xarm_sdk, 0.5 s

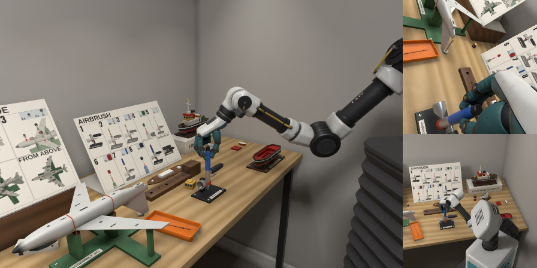R 570 -313 156, 0 1 -100, 100 9 0, 9, tips 14 34 124, 25 57 126, 7 58 125, -10 41 57, -21 41 51. Base. Camera 641 625 538, -5 -95 -31, -100 5 0
arm.set_servo_cartesian([570.1, -312.8, 156.0, -179.9, -0.6, 95.2])
arm.set_gripper_position(80)
arm.move_thumb(13.7, 33.8, 123.5)
arm.move_index(24.8, 57.3, 125.5)
arm.move_middle(6.5, 58.5, 124.8)
arm.move_ring(-10.0, 40.6, 57.3)
arm.move_little(-21.3, 40.7, 51.4)
base.move(0.0, 0.0, 0.0)

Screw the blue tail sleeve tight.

arm.set_servo_cartesian([570.4, -311.3, 155.2, -179.9, 0.0, 29.5])
arm.set_gripper_position(0)
arm.move_thumb(16.3, 48.3, 118.6)
arm.move_index(22.5, 48.6, 122.5)
arm.move_middle(6.1, 52.1, 121.6)
arm.move_ring(-10.3, 43.2, 55.7)
arm.move_little(-21.0, 40.8, 51.1)
base.move(-0.1, 0.0, 0.0)
